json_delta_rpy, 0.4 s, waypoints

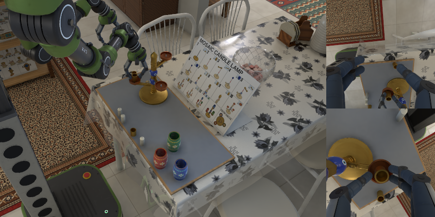R 503 131 892, -16 -8 -98, -90 41 12, 33, tips 0 -26 146, 12 24 147, -12 25 147. L 483 358 988, 0 0 -100, 98 -19 0, 66, tips 0 42 146, 12 -41 146, -12 -41 147. Base. Camera -51 -923 1892, 40 57 -72, 84 -54 3

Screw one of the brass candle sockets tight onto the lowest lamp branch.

{"right": {"position": {"x": -2.0, "y": 0.7, "z": -1.3}, "rotation": {"roll": 0.1, "pitch": 0.0, "yaw": -0.2}, "thumb": {"thumb_x": 0.0, "thumb_y": 0.4, "thumb_z": -0.5}, "index": {"index_x": 0.0, "index_y": 0.1, "index_z": -0.1}, "middle": {"middle_x": 0.0, "middle_y": 0.7, "middle_z": 0.0}}, "left": {"position": {"x": -0.1, "y": 0.2, "z": 0.1}, "thumb": {"thumb_x": 0.0, "thumb_y": -0.1, "thumb_z": 0.1}, "middle": {"middle_x": 0.0, "middle_y": -0.4, "middle_z": 0.0}}}
